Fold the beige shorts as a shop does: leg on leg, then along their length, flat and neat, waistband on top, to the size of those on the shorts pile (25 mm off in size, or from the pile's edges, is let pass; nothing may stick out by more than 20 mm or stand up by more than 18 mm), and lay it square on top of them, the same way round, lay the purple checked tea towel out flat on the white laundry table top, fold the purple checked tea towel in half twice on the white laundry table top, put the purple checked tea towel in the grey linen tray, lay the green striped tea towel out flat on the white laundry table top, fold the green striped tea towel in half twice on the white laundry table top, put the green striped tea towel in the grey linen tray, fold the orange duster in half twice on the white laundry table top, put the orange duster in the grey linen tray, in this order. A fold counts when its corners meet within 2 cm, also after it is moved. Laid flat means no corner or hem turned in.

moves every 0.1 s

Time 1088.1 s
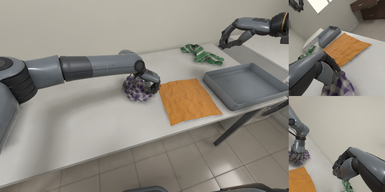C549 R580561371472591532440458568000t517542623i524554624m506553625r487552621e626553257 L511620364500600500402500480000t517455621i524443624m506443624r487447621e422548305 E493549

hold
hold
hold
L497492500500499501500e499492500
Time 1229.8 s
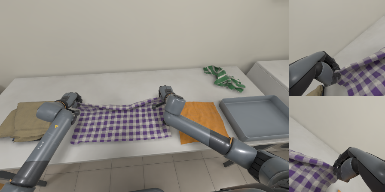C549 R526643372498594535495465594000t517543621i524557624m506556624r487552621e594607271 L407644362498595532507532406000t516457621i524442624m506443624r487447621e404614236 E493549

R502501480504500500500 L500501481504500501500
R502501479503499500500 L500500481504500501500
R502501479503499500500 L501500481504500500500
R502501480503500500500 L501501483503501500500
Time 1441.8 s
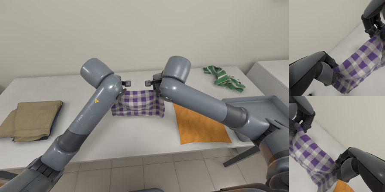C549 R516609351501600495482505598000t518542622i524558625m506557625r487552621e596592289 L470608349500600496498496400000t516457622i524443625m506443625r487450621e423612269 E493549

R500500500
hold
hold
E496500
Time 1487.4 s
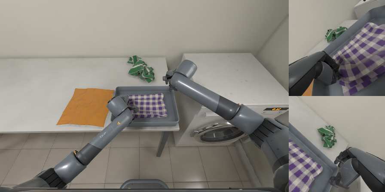C552 R538639379501600496489504599041t517518624i526576625m506576625r485576621e595592284 L474664357499600504501504400000t516458622i524443625m506448623r487449621e425620255 E500552

Rt529516498i502519499m500512502r500505500
Rt549538486i504540492m500535502r498524500
Rt549557469i506556478m500557491r496544494
Rt522566456i505547475m500559479r494556481
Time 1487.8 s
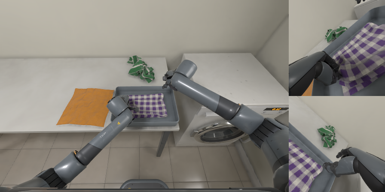C552 R538639379501600496489504599045t565549613i530613618m506609627r483598622e595592284 L474664357499600504501504400000t516458622i524443625m506448623r487449621e425620255 E500552

Rt496552462i503525483m500540479r496544477
Rt484532478i501508493m500518487r498521486
Rt488513492i501505494m500509491r499509491
Rt493505498r499505495
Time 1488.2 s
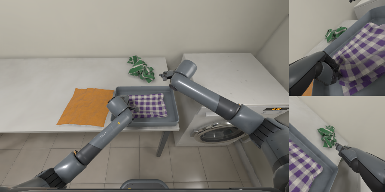C552 R538639379501600496489504599027t563600576i533639601m506648607r479639602e595592284 L474664357499600504501504400000t516458622i524443625m506448623r487449621e425620255 E500552

R498500497500498500500t496502499
R496500491500495500500i500501499m500502498 L500499500
R493500484500492500500
R490500478501489500500 L499498500
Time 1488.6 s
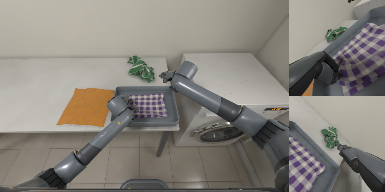C552 R536639376501600496482504598028t558603574i533643596m506653601r478644597e597592282 L474663357499600504501504400000t516458622i524443625m506448623r487449621e425620255 E500552

R488501475501486500500
R488502474500485501500 L499498500
R489501476500486501500
R489502478500486500500 L499499500
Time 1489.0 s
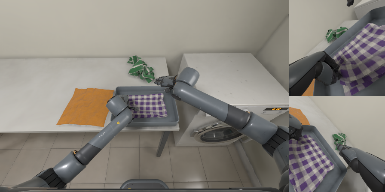C552 R531639365501600498461502592028t558603574i533643597m506653601r478644597e602592277 L473663357499600504501504400000t516458622i524443625m506448623r487449621e424620255 E500552

R489502480501486500500 L499499500
R490502482501486501500 L499499500
R491502485500486501500 L499499500
R492502489500486501500 L499499500
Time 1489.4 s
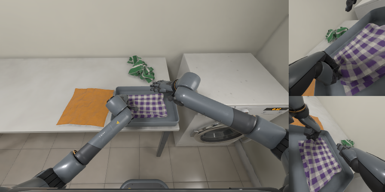C552 R526640357501600499442501582028t558603574i533643597m506653601r478644597e605590275 L473662357499600504501504400000t516458622i524443625m506448623r487449621e424620255 E500552

R493502492500485500500 L499499500
R494503495500486500500 L499500500500501499500
R495504498500486500500 L499500500
R496504499500486501500 L499500500500500500500
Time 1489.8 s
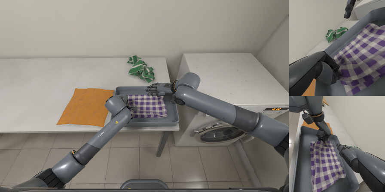C552 R524642354500600500425500567028t558603574i533643597m506653601r478644597e606588277 L472662357500600504500504400000t516458622i524443625m506448623r487449621e424620255 E500552

R496505500500486501500 L499500500
R497507500500486500500
R497507500500486500500e498492509 L499500500
R498508500500486500500
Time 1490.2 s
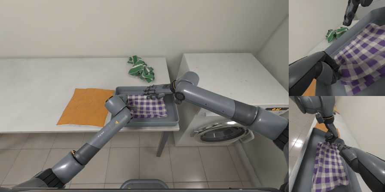C552 R522645354500600500413500549028t558603574i533643597m506653601r478644597e605585280 L472662357500600504501504400000t516458622i524443625m506448623r487449621e423620255 E500552

R498509500500486500500 L498500499
R497509499500486500500
R498510499500486500500 L499499500
R497511500500485500500 L499500500
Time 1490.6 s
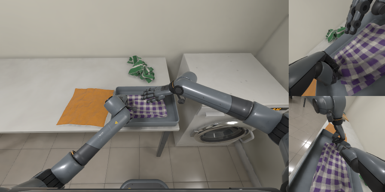C552 R521649354500600500404500528028t558603574i533643597m506653601r478644597e603584284 L472662357500600504501504400000t516458622i524443625m506448623r487449621e423620254 E500552

R496511500500485500500 L498500500
R496510500500486500500 L498500500
R495510500500487500500 L498500500
R492510500500488500500 L498500500
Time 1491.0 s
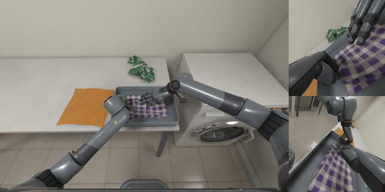C552 R519654354500600500400500507028t558603574i533643597m506653601r478644597e598585288 L471662357500600504501504400000t516458622i524443625m506448623r487449621e423620254 E500552

R488509498500492499500 L497500500
R482509497 L497500500
R480507497500499500500 L497500499
R484505497 L498500499
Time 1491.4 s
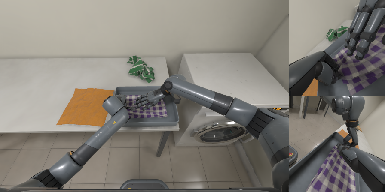C552 R512658353500600500400500499028t558603574i533643597m506653601r478644597e592588291 L470662357500600504501504400000t516458622i524443625m506448623r487449621e422620254 E500552

R490503498 L498500500
hold
hold
hold
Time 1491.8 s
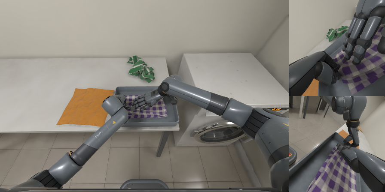C552 R509658353500600500400500499028t558603574i533643597m506653601r478644597e591588291 L469662357500600504501504400000t516458622i524443625m506448623r487449621e422619254 E500552

hold
hold
hold
R501500500
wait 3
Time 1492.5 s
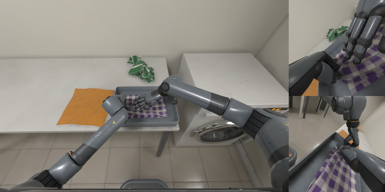C552 R510658353500600500400500499028t558603574i533643597m506653601r478644597e591588291 L469662357500600504501504400000t516458622i524443625m506448623r487449621e422619254 E500552

R498501501
R496502503
R495504504
R493506504
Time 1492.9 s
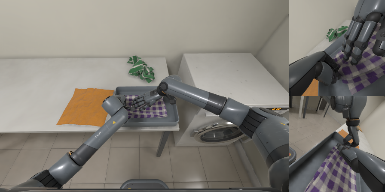C552 R508660354500600500400500499028t558603574i533643597m506653601r478644597e589589292 L469662357500600504501504400000t516458622i524443625m506448623r487449621e422619254 E500552

R493507504
R495507504500501500500
R496507502
R497508501
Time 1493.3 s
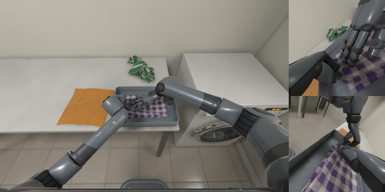C552 R506663355500600500400500500028t558603574i533643597m506653601r478644597e585590293 L469662357500600504501504400000t516458622i524443625m506448623r487449621e422619254 E500552

R497509500
R499509500
R499509500
R499508500
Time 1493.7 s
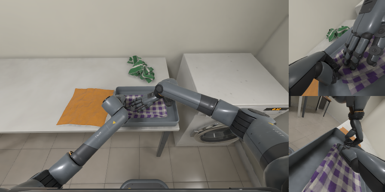C552 R505667355500600500400500500028t558603574i533643597m506653601r478644597e583592293 L469662357500600504501504400000t516458622i524443625m506448623r487449621e422619254 E500552

R499506499
R500504500
hold
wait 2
R501500499 L501500500
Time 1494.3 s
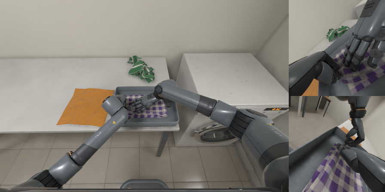C552 R505669355500600500400500500028t558603574i533643597m506653601r478644597e582593293 L469662357500600504501504400000t516458622i524443625m506448623r487449621e422619254 E500552

R503500499 L503500500e498499503
R504500500 L504500500
R505500501 L504500500
R506500500 L505500500
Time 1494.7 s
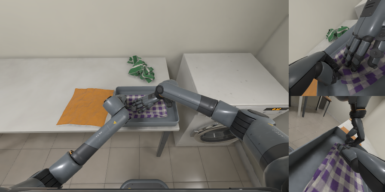C552 R506669355500600500400500500028t558603574i533643597m506653601r478644597e583592293 L470662357500600504501504400000t516458622i524443625m506448623r487449621e422619255 E500552

R506500500 L505500500
R505499500 L505500500
R505499500e504496501 L505500500
R505500500 L505500500
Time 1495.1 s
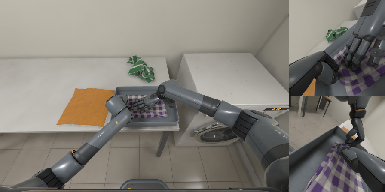C552 R509669355500600500400500500028t558603574i533643597m506653601r478644597e585592292 L473663357500600504501504400000t516458622i524443625m506448623r487449621e423620255 E500552

R504500500 L504500500
R502500499500499500500 L502500499
R502500500 L501500499
R501500500 L501500500
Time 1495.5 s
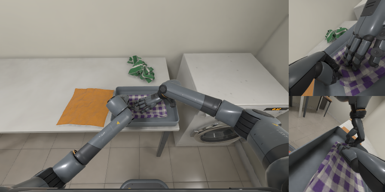C552 R510669355500600500400500499028t558603574i533643597m506653601r478644597e586591292 L474663357500600504501504400000t516458622i524443625m506448623r487449621e424620255 E500552

hold
hold
hold
R503495500 L500497499499500499500
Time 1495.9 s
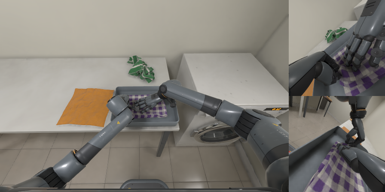C552 R511668355500600500400500499028t558603574i533643597m506653601r478644597e586591292 L474662357500600503501503400000t516458622i524443625m506448623r487449621e424620256 E500552

R506490501 L499495499
R510485501 L499492499500501498500
R512482501 L499490499500502496500
R511482501 L499489499500502496500
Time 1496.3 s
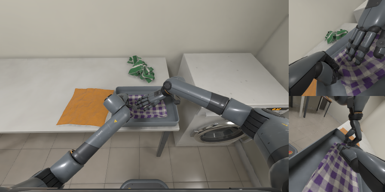C552 R515662356500600500400500499028t558603574i533643597m506653601r478644597e590589291 L474659357505600503499503400000t516458622i524443625m506448623r487449621e422619255 E500552

R508483502500501500500 L499489500500501496500
R505485502499503501500 L499491500500501496500
R503488502498505501500 L499493500500501497500
R502490502497508501500 L499494500500501497500
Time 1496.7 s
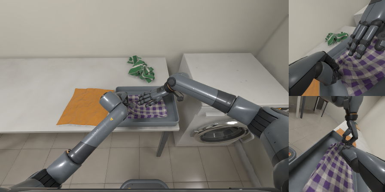C552 R517656357499600498400499505028t558603574i533643597m506653601r478644597e594586291 L474655357510599503498503400000t516458622i524443625m506448623r487449621e421619254 E500552

R500490502497510501500 L500493500500501497500
R500490501496511501500 L500493500500501498500
R500490502496512502500 L500494500500501498500
R500491502496512502500 L500494500500501497500
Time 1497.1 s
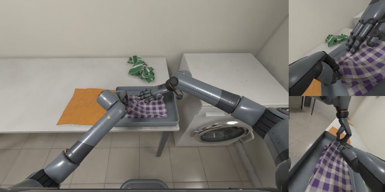C552 R517651357496600493403498522028t558603574i533643597m506653601r478644597e596585289 L474652357514599503496503400000t516458622i524443625m506448623r487449621e420619254 E500552

R499492501496512502500 L500494499500500497500
R499493501496512501500 L500495499499500497500
R499493502497512501500 L501495500499501497500
R498493502497511502500e505496498 L501494501500501498500
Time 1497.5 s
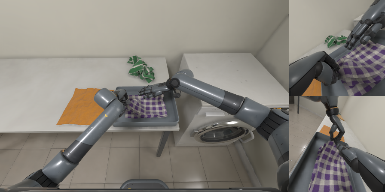C552 R516648358492599488408497540028t558603574i533643597m506653601r478644597e598585288 L474650357518598502495503400000t516458622i524443625m506448623r487449621e419619254 E500552

R497493502496511502500 L501495500500501498500
R498494502496512501500 L502496500500501497500
R497495501496512502500 L501497500500501497500
R496496501496512502500 L501497500500501497500
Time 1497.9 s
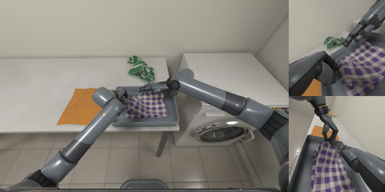C552 R515645359487598484417498556028t558603574i533643597m506653601r478644597e599584287 L475648357522598501494503400000t516458622i524443625m506448623r487449621e419618254 E500552

R495497501497511501500 L502497500
R494498501497510501500 L502497500500500498500
R495499501497509502500 L502498500500500497500
R496500501498507501500
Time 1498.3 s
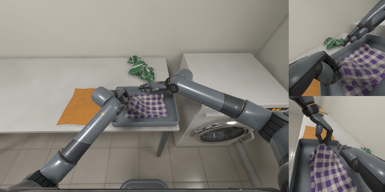C552 R513645359482597482427500568028t558603574i533643597m506653601r478644597e599586286 L476647357525597501494503400000t516458622i524443625m506448623r487449621e419618254 E500552

R497500500499505500500 L501499500500501499500
hold
L500500500
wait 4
Rt507496503i500497504m500498502
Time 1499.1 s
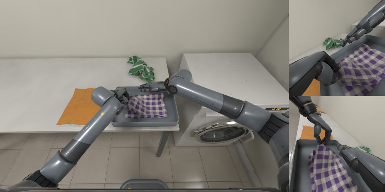C552 R512645359482597482429500570028t558603574i533643597m506653601r478644597e599587286 L476647357526597501493503400000t516458622i524443625m506448623r487449621e419618254 E500552

Rt522473517i498487513m500491509r500496504
Rt518443535i497477520m500475518r501488511
Rt490417545i496469521m500468517r503472520
Rt444408534i498478513m500464514
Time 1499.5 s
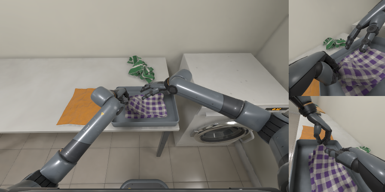C552 R512645359482597482429500570055t577555606i531622616m506631618r479632608e599587286 L476647357526597501493503400000t516458622i524443625m506448623r487449621e419618254 E500552

Rt446435518i498485508m500476507r502477512
Rt463464502r501486506
Rt484485496
Rt491493498i500498501
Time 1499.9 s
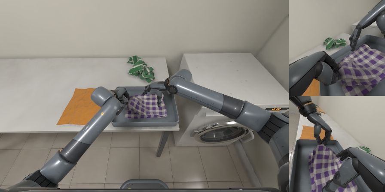C552 R512645359482597482429500570096t523490623i529607623m506607625r482608620e599587286 L476647357526597501493503400000t516458622i524443625m506448623r487449621e419618254 E500552

Rt493500500i500496502m500496500r500496501
R500499500500501501500t497500500i500498501m500498500r500498500
R500499500499503501500t499504501i500499500m500499500r500499500
R499499500499505502500t499500500i500497501r500497500
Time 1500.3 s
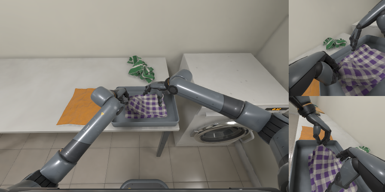C552 R512644359481596482430500572096t517489623i529605624m506605625r482605621e599587286 L476647357526597501493503400000t516458622i524443625m506448623r487449621e419618254 E500552

R498499501499507503500t500506502i499494502m500496500r501493500
R499499500498509503500t500504501i499495501m500498500r500498500
R499499500498509503500t500505501i500496500m500495500r500496500
R499499501498509503500t500505500i500498499m500495500r500495500
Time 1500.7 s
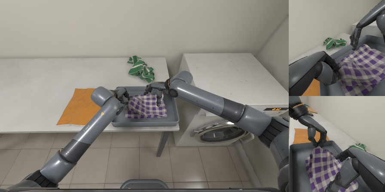C552 R511644360474595482440499580089t517494624i528597626m506602625r483601621e600589283 L476647357526597501493503400000t516458622i524443625m506448623r487449621e419618254 E500552

R498499500498508503500i500500499m500495500r500495500
R498499500499508503500t500504500i500497498m500495500r500495500
R498499500499509503500t500504500i500497498m500495500r500495500
R499499501498509503500t500504500i501507498m500495500
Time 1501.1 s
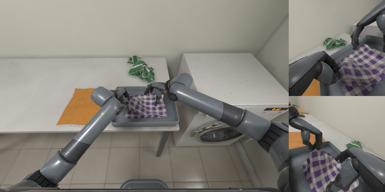C552 R510643360468593484451498587078t517499624i528591626m506596625r483594621e599592281 L476647357526597501493503400000t516458622i524443625m506448623r487449621e419618254 E500552

R499499501498508503500t500504500i501511499m500495500r500495500
R499499500499508503500t500504500m500495500r500495500
R498498500499509503500t500504500m500495500r500495500
R498499500498509503500t500509500m500495500r500495500
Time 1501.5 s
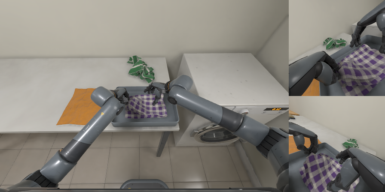C552 R509643360461591486463498593075t517504624i529602625m506590625r484588621e599595278 L476647357526597501493503400000t516458622i524443625m506448623r487449621e419618254 E500552

R498499500498508503500t500504500m500495500r500495500
R499499500499507503500t500503500m500495500r500495500
R499499500499507503500t500502500m500495500r500495500
R499500500499506502500m500495500r500495500
